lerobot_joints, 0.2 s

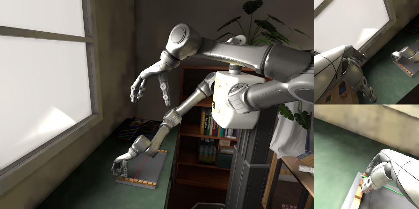R joints 48 3 -71 64 7 -61 101, 677 146 22, 6 29 -95, 98 -21 0, 4, tips 17 36 122, 18 66 124, 7 47 80, -11 44 71. L joints 55 112 -26 131 109 -65 27, 482 383 547, 0 0 -100, -94 34 0, 104, tips 9 10 133, 25 -112 135, 6 -113 135, -11 -113 131. Torso joints 828. Base. Camera 451 1007 718, 2 -96 -29, -100 -3 2
{"right_j1.pos": 48.3, "right_j2.pos": 2.9, "right_j3.pos": -71.2, "right_j4.pos": 63.8, "right_j5.pos": 7.4, "right_j6.pos": -60.9, "right_j7.pos": 101.4, "right_grip.pos": 4, "right_thumb_x.pos": 17.3, "right_thumb_y.pos": 36.0, "right_thumb_z.pos": 122.2, "right_index_x.pos": 18.3, "right_index_y.pos": 65.9, "right_index_z.pos": 124.0, "right_middle_x.pos": 7.1, "right_middle_y.pos": 46.9, "right_middle_z.pos": 79.6, "right_ring_x.pos": -10.6, "right_ring_y.pos": 43.6, "right_ring_z.pos": 71.2, "left_j1.pos": 55.5, "left_j2.pos": 111.8, "left_j3.pos": -26.0, "left_j4.pos": 130.6, "left_j5.pos": 108.6, "left_j6.pos": -65.0, "left_j7.pos": 27.2, "left_grip.pos": 100, "left_thumb_x.pos": 8.8, "left_thumb_y.pos": 10.0, "left_thumb_z.pos": 133.1, "left_index_x.pos": 24.9, "left_index_y.pos": -112.4, "left_index_z.pos": 134.9, "left_middle_x.pos": 6.5, "left_middle_y.pos": -112.6, "left_middle_z.pos": 135.3, "left_ring_x.pos": -11.3, "left_ring_y.pos": -113.3, "left_ring_z.pos": 131.3, "t1.pos": 828.1, "forward.pos": 0.0, "left.pos": 0.0, "turn_left.pos": 0.0}

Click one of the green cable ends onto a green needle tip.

{"right_j1.pos": 48.1, "right_j2.pos": 2.5, "right_j3.pos": -71.4, "right_j4.pos": 62.8, "right_j5.pos": 7.1, "right_j6.pos": -60.2, "right_j7.pos": 101.6, "right_grip.pos": 4, "right_thumb_x.pos": 17.2, "right_thumb_y.pos": 36.0, "right_thumb_z.pos": 122.1, "right_index_x.pos": 18.1, "right_index_y.pos": 65.8, "right_index_z.pos": 124.0, "right_middle_x.pos": 7.0, "right_middle_y.pos": 47.1, "right_middle_z.pos": 79.8, "right_ring_x.pos": -10.7, "right_ring_y.pos": 44.1, "right_ring_z.pos": 70.7, "left_j1.pos": 55.5, "left_j2.pos": 111.6, "left_j3.pos": -26.0, "left_j4.pos": 130.5, "left_j5.pos": 108.5, "left_j6.pos": -65.1, "left_j7.pos": 27.2, "left_grip.pos": 100, "left_thumb_x.pos": 8.8, "left_thumb_y.pos": 10.0, "left_thumb_z.pos": 133.1, "left_index_x.pos": 24.9, "left_index_y.pos": -112.4, "left_index_z.pos": 134.9, "left_middle_x.pos": 6.5, "left_middle_y.pos": -112.6, "left_middle_z.pos": 135.3, "left_ring_x.pos": -11.3, "left_ring_y.pos": -113.3, "left_ring_z.pos": 131.3, "t1.pos": 828.1, "forward.pos": 0.2, "left.pos": -0.1, "turn_left.pos": 0.0}
